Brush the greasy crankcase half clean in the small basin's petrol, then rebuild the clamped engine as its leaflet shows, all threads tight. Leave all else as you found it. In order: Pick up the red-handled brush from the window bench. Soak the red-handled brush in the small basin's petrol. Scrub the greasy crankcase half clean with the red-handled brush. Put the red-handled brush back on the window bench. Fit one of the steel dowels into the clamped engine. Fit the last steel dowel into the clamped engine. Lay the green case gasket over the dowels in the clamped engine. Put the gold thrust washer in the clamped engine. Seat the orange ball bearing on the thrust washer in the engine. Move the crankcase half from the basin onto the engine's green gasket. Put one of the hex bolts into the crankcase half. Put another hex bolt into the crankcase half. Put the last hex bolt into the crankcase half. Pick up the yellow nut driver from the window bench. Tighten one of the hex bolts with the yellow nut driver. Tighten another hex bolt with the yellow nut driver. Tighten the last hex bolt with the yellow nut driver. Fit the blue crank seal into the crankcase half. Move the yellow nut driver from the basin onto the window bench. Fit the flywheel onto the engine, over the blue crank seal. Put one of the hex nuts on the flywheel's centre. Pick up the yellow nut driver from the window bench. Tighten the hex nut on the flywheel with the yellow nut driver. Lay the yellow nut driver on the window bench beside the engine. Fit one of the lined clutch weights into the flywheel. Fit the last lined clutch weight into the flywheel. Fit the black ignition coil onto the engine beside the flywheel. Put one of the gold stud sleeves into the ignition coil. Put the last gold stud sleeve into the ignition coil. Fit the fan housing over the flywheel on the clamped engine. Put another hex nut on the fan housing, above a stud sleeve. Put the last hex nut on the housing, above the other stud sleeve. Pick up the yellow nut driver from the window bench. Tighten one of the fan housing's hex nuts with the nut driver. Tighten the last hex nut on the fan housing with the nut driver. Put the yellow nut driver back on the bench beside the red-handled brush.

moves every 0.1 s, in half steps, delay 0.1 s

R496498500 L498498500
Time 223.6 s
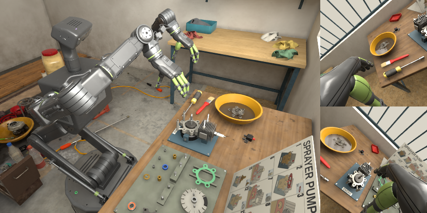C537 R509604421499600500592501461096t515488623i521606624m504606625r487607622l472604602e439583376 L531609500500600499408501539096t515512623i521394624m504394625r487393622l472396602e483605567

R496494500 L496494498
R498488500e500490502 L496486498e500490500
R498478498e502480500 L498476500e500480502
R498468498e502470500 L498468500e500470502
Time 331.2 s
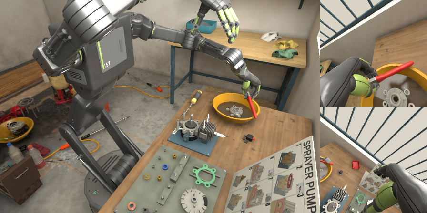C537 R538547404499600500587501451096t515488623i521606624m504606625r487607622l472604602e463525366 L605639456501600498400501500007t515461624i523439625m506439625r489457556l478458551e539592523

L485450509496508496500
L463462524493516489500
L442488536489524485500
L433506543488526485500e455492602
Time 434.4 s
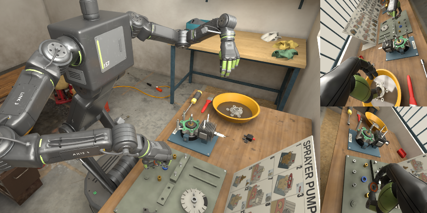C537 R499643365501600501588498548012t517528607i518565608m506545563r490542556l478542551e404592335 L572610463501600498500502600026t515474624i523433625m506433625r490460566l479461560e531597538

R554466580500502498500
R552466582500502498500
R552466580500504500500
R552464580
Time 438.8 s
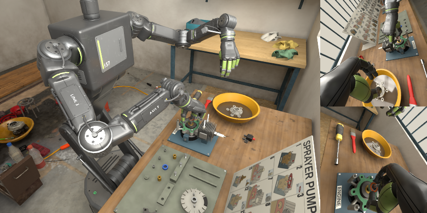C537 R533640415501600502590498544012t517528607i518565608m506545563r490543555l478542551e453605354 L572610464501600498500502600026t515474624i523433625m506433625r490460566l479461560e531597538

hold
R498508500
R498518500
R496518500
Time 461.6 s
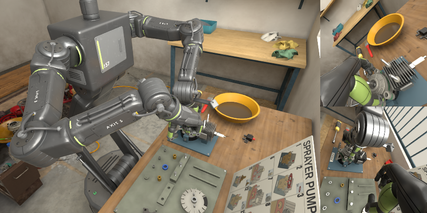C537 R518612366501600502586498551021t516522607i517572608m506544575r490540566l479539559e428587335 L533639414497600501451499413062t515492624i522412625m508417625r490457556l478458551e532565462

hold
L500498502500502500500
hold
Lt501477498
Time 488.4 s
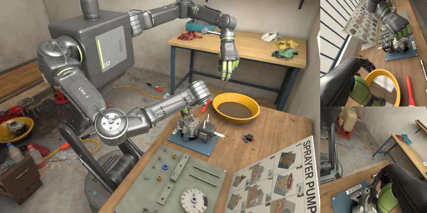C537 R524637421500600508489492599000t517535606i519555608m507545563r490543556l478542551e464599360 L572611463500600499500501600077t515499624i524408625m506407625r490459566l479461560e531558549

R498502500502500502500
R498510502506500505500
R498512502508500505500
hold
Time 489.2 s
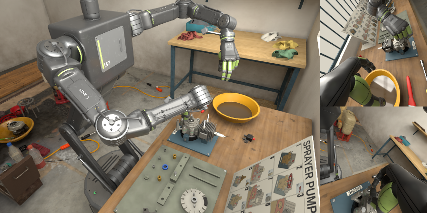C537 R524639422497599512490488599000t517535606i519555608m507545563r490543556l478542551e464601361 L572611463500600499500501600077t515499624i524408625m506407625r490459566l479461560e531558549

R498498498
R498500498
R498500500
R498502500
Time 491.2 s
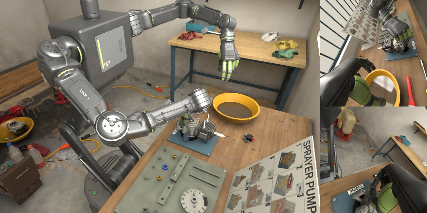C537 R525642422497599512490488599000t517535606i519555608m507545563r490543556l478542551e464602362 L572611463500600499500501600077t515499624i524408625m506407625r490459566l479461560e531558549

hold
Rt500502499i500497498
Rt500501500i500499500
Rt500498500i500502500
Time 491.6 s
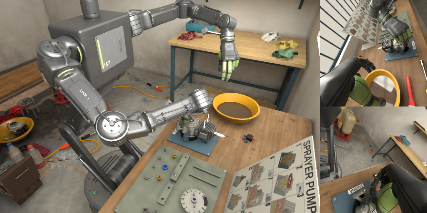C537 R525642422497599512490488599000t517535606i519555608m507545563r490543556l478542551e464602362 L572611463500600499500501600077t515499624i524408625m506407625r490459566l479461560e531558549

Rt500495501i499504500
Rt500494500i499508499m500500502r500499502l500499501
Rt500497500i499506499m500497505r500497503l500500503
Rt500501500m500500508r500499506l500499503
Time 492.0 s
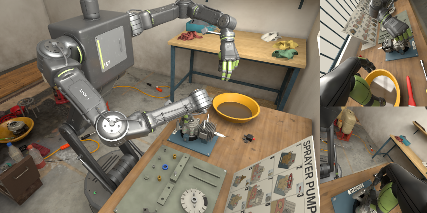C537 R525642422497599512490488599008t517530606i518560608m507545563r490542557l478542551e464602362 L572611463500600499500501600077t515499624i524408625m506407625r490459566l479461560e531558549

Rm500500508r500499504l501498506
R496502502m499503510
Ri500499500m499502509r500500502
Rm499501508r500500502l500500502
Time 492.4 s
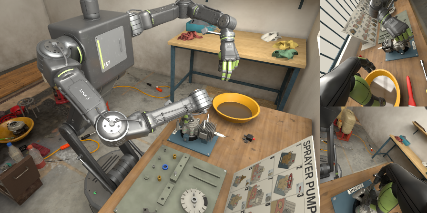C537 R525642421497599512490487599008t517531606i518564607m507543572r490540562l479539557e464602362 L572611462500600499500501600077t515499624i524408625m506407625r490459566l479461560e531558549

Rr500500502
Rr500500502
R496496502m500501502r500500502
R496482502m500501501e507484495
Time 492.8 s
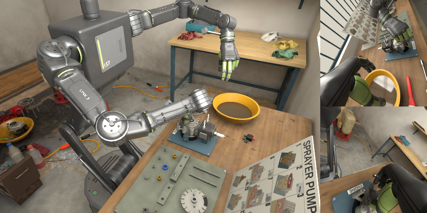C537 R525642422497599513490487599007t517531606i518563608m506543578r490540565l478539559e464602362 L572611462500600499500501600077t515499624i524408625m506407625r490459566l479461560e531558549

R496472500m500501499e509482495
R498468498m500501497e506484497
R496476498m500500497
hold
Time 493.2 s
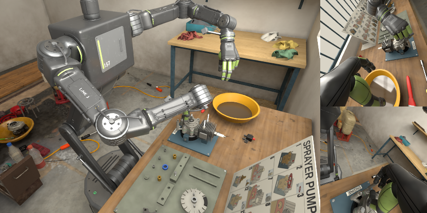C537 R525637422497599512490488599008t517531606i518563608m506545578r490540566l478539559e465599360 L572611463500600499500501600077t515499624i524408625m506407625r490459566l479461560e531558549

R498496500m500499498
hold
hold
R492480479500506500500t500498500i500502500
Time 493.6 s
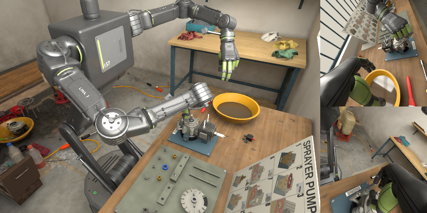C537 R525636422497599512490488599007t517531606i518563607m506544575r490540566l478539559e465598360 L572611463500600499500501600077t515499624i524408625m506407625r490459566l479461560e531558549

R488466457498514500500
R483480430498522500500
R479504409500526498500
R478516401500526498500
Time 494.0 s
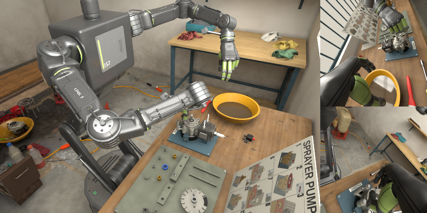C537 R523632413498599511499489599010t517530606i518565608m506544575r490540566l478539559e459597354 L572611463500600499500501600077t515499624i524408625m506407625r490459566l479461560e531558549

R480516401498526500500
R480518401498526500500
R482518402498526500500e441494468
R480518403498528500500e445488470
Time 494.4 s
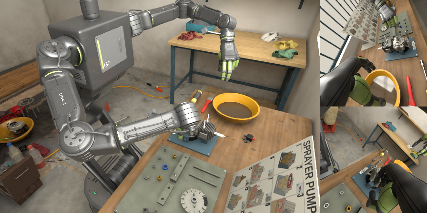C537 R519636390501599511519489597010t517529606i518565608m506544575r490540566l478539559e444598345 L572611462500600499500501600077t515499624i524408625m506407625r490459566l479461560e531558549

R480516403498528500500
R480522405498526498500
R481532412498524498500
R488542442498518500500
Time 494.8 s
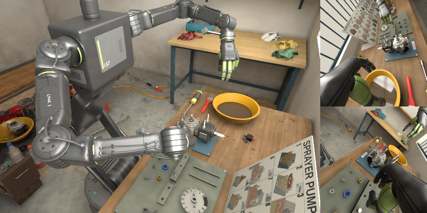C537 R515641369504599509539490591010t517529606i518565608m506544575r490540566l478539559e432596339 L572611462500600499500501600077t515499624i524408625m506407625r490459566l479461560e531558549

R495544473498512500500
R497528492
R498508500
hold
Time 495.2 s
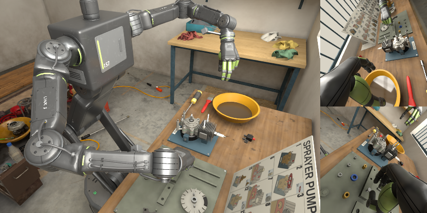C537 R514649360505600508548491587010t517529606i518565608m506544575r490540566l478539559e428599339 L572611462500600499500501600077t515499624i524408625m506407625r490459566l479461560e531558549

hold
hold
hold
R498512500500502500500
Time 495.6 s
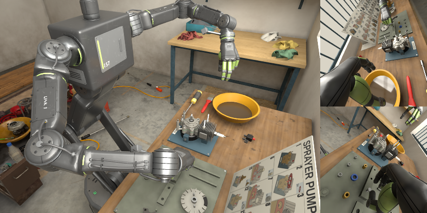C537 R514649360505600508548491587010t517529606i518565608m506544575r490540566l478539559e428599339 L572611462500600499500501600077t515499624i524408625m506407625r490459566l479461560e531558549

R498526502498504500500
R498528502
R500520500
R498510500
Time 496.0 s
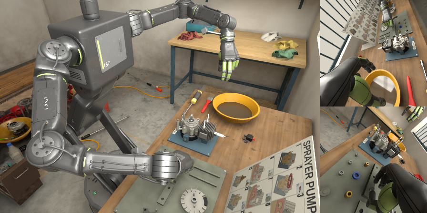C537 R514654360505600507550492586010t517529606i518565608m506544575r490540566l478539559e428601340 L572611462500600499500501600077t515499624i524408625m506407625r490459566l479461560e531558549

R498502502
hold
hold
Rt500505500i500495500
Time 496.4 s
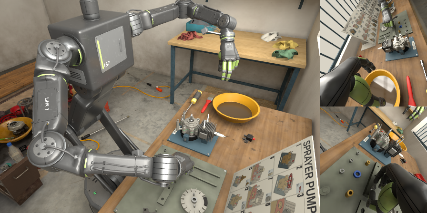C537 R514656360505600507550492586010t517529606i518565608m506544575r490540566l478539559e428601340 L572611462500600499500501600077t515499624i524408625m506407625r490459566l479461560e531558549

hold
Ri500495500
Ri500495500
Rt500501500i500495500
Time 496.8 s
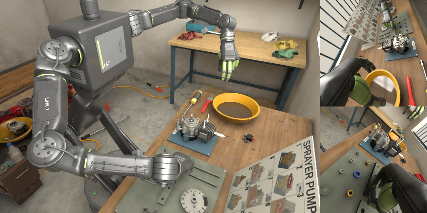C537 R514656360505600507550492586003t517534606i518560608m506543574r490540566l478539559e428601340 L572611462500600499500501600077t515499624i524408625m506407625r490459566l479461560e531558549

Rt500502500i500495500
Rt500499499i500499499
Rt501501498i501498498m500500498r500500499l501500499
Rt501503497i501496497m500500497r500500497l501500497
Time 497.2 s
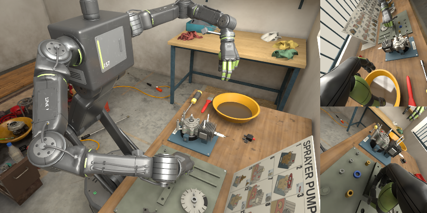C537 R514656360505600507550492586001t517534607i518557608m506543574r490540566l478539559e428601340 L572611462500600499500501600077t515499624i524408625m506407625r490459566l479461560e531558549

Rm500500497
Rt500504499i500496499m500500497r500500497l501500497
Rm500500497r500500497
Rm500500497r500500497l500500498
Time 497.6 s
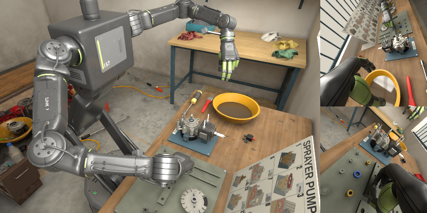C537 R514656360505600507550492586000t518535605i519556607m506544571r490540563l479539556e428601340 L572611462500600499500501600077t515499624i524408625m506407625r490459566l479461560e531558549

Rt501505499i501495498m500500497r500500497l500500498
hold
R498492500m500500497r500501497l500501498
R498482500
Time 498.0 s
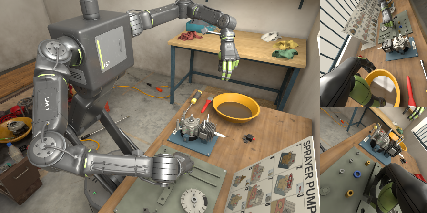C537 R514656360505600507550492586000t518535606i519555608m506544567r490540559l479540554e428601340 L572611462500600499500501600077t515499624i524408625m506407625r490459566l479461560e531558549

R498468500t500505498m500500497l500501498
R498458500
R498464500m500501498r499501499l500501499
hold
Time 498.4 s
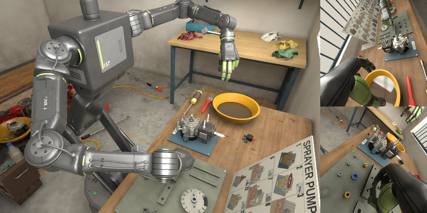C537 R514650360505600507550492586000t517535606i519555608m506544564r490541557l479541552e428599339 L572611462500600499500501600077t515499624i524408625m506407625r490459566l479461560e531558549

R496496500
Rr500502499
hold
R501486508500504500500
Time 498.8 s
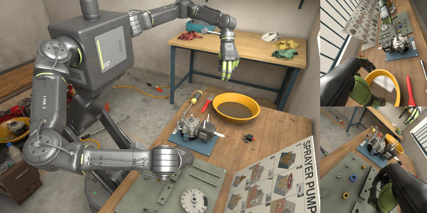C537 R514648360505600507550492586000t517535606i519555608m506545563r490542556l478542551e428599339 L572611462500600499500501600077t515499624i524408625m506407625r490459566l479461560e531558549

R506462523500510500500e499482492
R513448546500516500500
R521448571500520500500
R527454585500522500500
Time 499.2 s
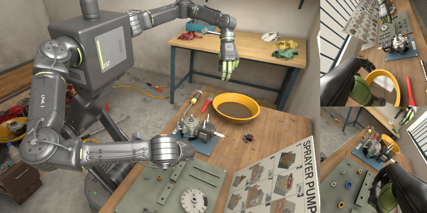C537 R516641365505600507556492583000t517535606i519555608m506545562r490543556l478542551e427596338 L572611462500600499500501600077t515499624i524408625m506407625r490459566l479461560e531558549

R531460592500522500500
R531464592500522500500
R529464591500524500500
R529464591500524498500
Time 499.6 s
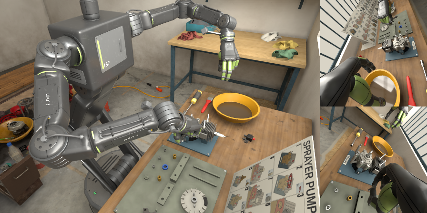C537 R522632385506600506568492572000t517535606i519555608m506545562r490543556l478542551e434595339 L572611462500600499500501600077t515499624i524408625m506407625r490459566l479461560e531558549

R529468593500522498500
R530474596500522500500e567496531
R530482596500524500500e572498540
R529500591500524498500
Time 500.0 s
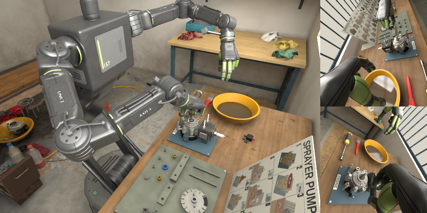C537 R529626406506600505580492560000t517535606i519555608m506545562r490543556l478542551e447594344 L572611462500600499500501600077t515499624i524408625m506407625r490459566l479461560e531558549

R525528585500522498500
R518546562500520498500
R507554531502516498500
R499542510
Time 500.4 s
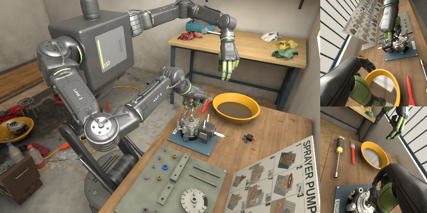C537 R535631424507600504588492546000t517535606i519555608m506545562r490543556l478542551e459599355 L572611463500600499500501600077t515499624i524408625m506407625r490459566l479461560e531558549

R498518502500502500500
hold
hold
hold
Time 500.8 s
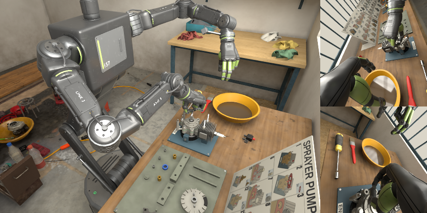C537 R536637426507600505590492543000t517535606i519555608m506545562r490543556l478542551e459603357 L572611462501600499500501600077t515499624i524408625m506407625r490459566l479461560e532558549

R494506497502500496500
R490512497505500494500
hold
R494500499
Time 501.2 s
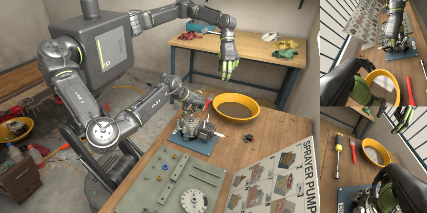C537 R535638426509599506590489542000t517535606i519555608m506545562r490543556l478542551e457604356 L572611463500600499500501600077t515499624i524408625m506407625r490459566l479461560e531558549

hold
hold
R498498500
R498500500
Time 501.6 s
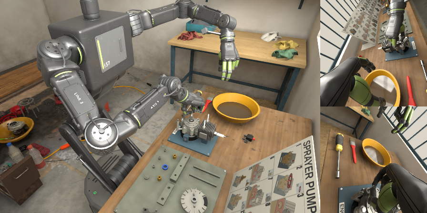C537 R535639426509599506590489542000t517535606i519555608m506545562r490543556l478542551e456605356 L572611463500600499500501600077t515499624i524408625m506407625r490459566l479461560e531558549

R500500500
R498500500
R498500500
hold
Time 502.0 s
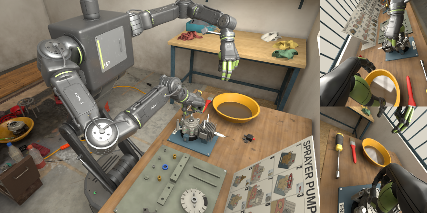C537 R535639426509599506590489542000t517535606i519555608m506545562r490543556l478542551e456605357 L572611463500600499500501600077t515499624i524408625m506407625r490459566l479461560e531558549

R496500500
hold
R496500500
R498500498
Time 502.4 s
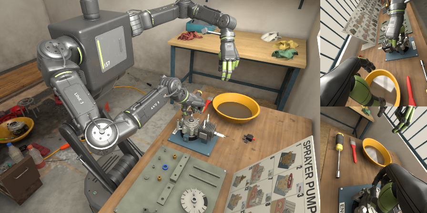C537 R535639426509599506590489542000t517535606i519555608m506545562r490543556l478542551e456605357 L572611463500600499500501600077t515499624i524408625m506407625r490459566l479461560e531558549

R498500498
R498500500t502505498
hold
hold
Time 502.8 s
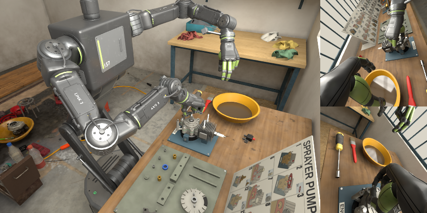C537 R535640426509599506590489542000t517535606i519555608m506545562r490543556l478542551e456605357 L572611463500600499500501600077t515499624i524408625m506407625r490459566l479461560e531558549

hold
R498506500
R498514500
R498512500
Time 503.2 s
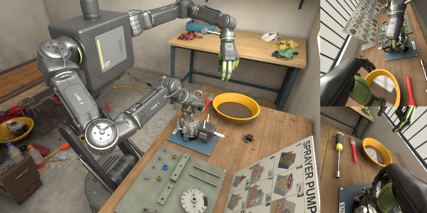C537 R535641426509599506590489542000t518535606i519555608m506545562r490543556l478542551e456606357 L572611463500600499500501600077t515499624i524408625m506407625r490459566l479461560e531558549

hold
hold
hold
Rt500502499i500498499
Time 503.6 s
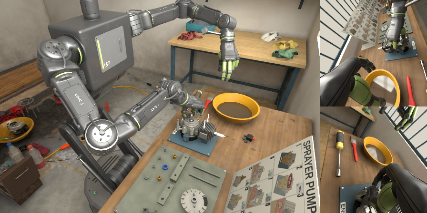C537 R535642426509599506590489542000t518535606i519555608m506545562r490543556l478542551e456607357 L572611463500600499500501600077t515499624i524408625m506407625r490459566l479461560e532558549

Rt500501500i500499500
Rt500498500i500502500
Rt500496501i500504500
Rt500494500i499507499m500499503r500499502l500499501
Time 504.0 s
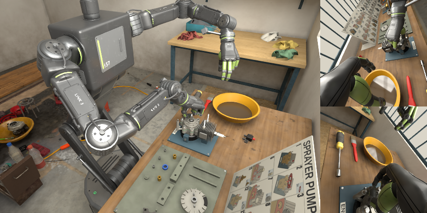C537 R535642426509599506590489542002t518534607i518557609m506545562r490543556l478542551e456607357 L572611463500600499500501600077t515499624i524408625m506407625r490459566l479461560e532558549

Rt499496499m500499506r500497503l501497503
Rt499499499m500500507r500498506l501498505
Rt499500500m500500506r500499504l500499503
Rt500501501m500500505l500500502
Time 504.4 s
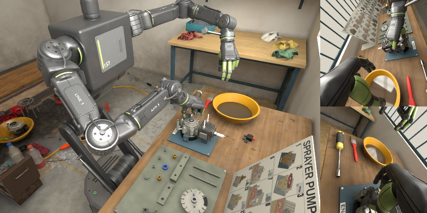C537 R535642426509599506590489542009t518530606i518563608m506544568r490540559l479539554e456607357 L572611463500600499500501600077t515499624i524408625m506407625r490459566l479461560e531558549

Rm500499503r500500502l500500502
Ri500499500m500500502
R496498500m500500502r500500502l501500502
Rr500500502
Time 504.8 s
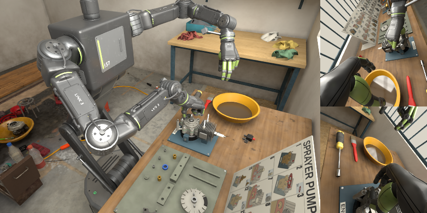C537 R535642426509599506590489542008t518531607i518564608m506543573r490540563l478539557e456607357 L572611463500600499500501600077t515499624i524408625m506407625r490459566l479461560e532558549

R498488500r500500502l500500502
R498468498r500500502
R498464498l500500501
R496482500
